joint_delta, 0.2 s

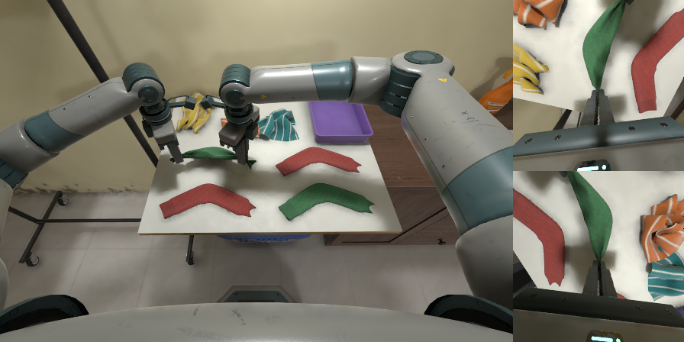R joints 82 11 -95 97 -99 84 -155, 547 43 883, 0 0 -100, 88 -47 0, 5. L joints 59 44 -64 112 71 -101 -7, 553 244 883, 0 0 -100, -92 -39 0, 5. Torso joints 731. Base. Head 0 56. Camera 127 1 1444, 56 0 -83, 0 -100 0

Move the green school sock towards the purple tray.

R503501502502504503500495 L503498501501504496503495 B500500500 E500500
